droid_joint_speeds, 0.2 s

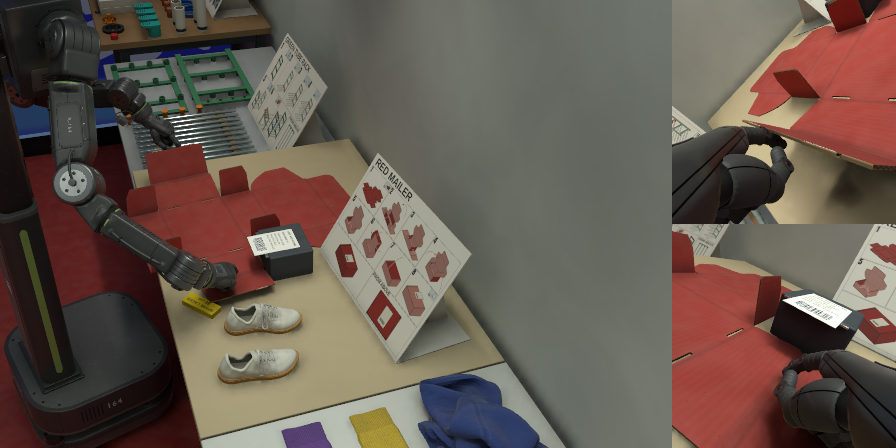R joints -26 33 42 59 96 -66 -70, 219 -544 12, 8 38 -92, 100 -2 8, 0, tips 28 66 79, 24 93 102, 5 34 54, -8 32 49, -19 31 46. L joints -8 14 -43 114 1 -61 11, 325 -22 74, -1 -6 -100, -81 58 -3, 0, tips 28 -66 80, 28 -95 101, 4 -34 54, -8 -32 49, -18 -31 46. Torso joints 872. Base. Camera -369 -1810 1241, 47 64 -60, 82 -57 4

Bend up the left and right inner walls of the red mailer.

[0.06, 0.02, -0.01, -0.16, 0.05, -0.05, -0.06, 1.00, 0.000, 0.000, 0.000, 0.000, 0.000, 0.000, 0.000, 0.000, 0.000, 0.000, 0.000, 0.000, 0.000, 0.000, 0.000, 0.29, -0.32, -0.61, -0.44, -0.52, -0.06, 0.55, 1.00, 0.000, 0.000, 0.000, -0.014, 0.008, 0.007, 0.000, 0.000, 0.000, 0.000, 0.000, 0.000, 0.000, 0.000, 0.000, -0.003, 0.000, 0.000, 0.00]
